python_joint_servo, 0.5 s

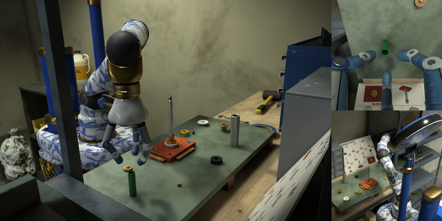R joints -5 44 -62 71 38 86 -111, 522 -255 167, -1 0 -100, 51 86 0, 42, tips 0 -29 146, 25 15 147, -25 15 147. Torso joints 527. Base. Camera 966 -675 477, -59 74 -31, 79 61 -3
arm.servo_j([-0.081, 0.769, -1.080, 1.247, 0.657, 1.497, -1.944])
arm.gripper.move(0.042)
arm.move_thumb(0.000, -0.029, 0.146)
arm.move_index(0.025, 0.015, 0.147)
arm.move_middle(-0.025, 0.015, 0.147)
torso.move(0.527)
base.move(0.000, 0.000, 0.000)

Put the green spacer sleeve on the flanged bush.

arm.servo_j([-0.082, 0.773, -1.075, 1.264, 0.662, 1.472, -1.951])
arm.move_thumb(0.000, -0.028, 0.146)
arm.move_index(0.024, 0.014, 0.147)
arm.move_middle(-0.024, 0.014, 0.147)
